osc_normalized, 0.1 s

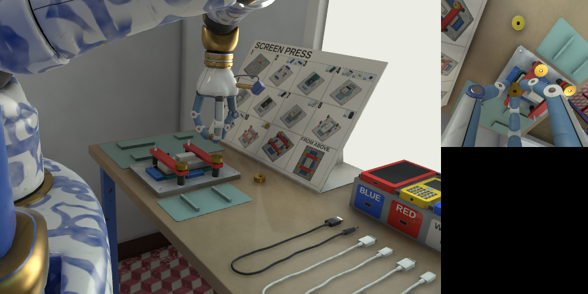R 328 -396 83, -1 0 -100, -32 95 0, 20, tips 0 -17 146, 16 9 146, -16 9 146. Base. Camera -441 -117 359, 88 -33 -35, -33 -94 6

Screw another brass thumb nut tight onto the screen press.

[0.075, 0.057, 0.014, 0.000, 0.001, 0.264, 0.93, 0.000, 0.000, 0.000, 0.000, 0.000, 0.000, 0.000, 0.000, 0.000, 0.000, 0.000, 0.000]
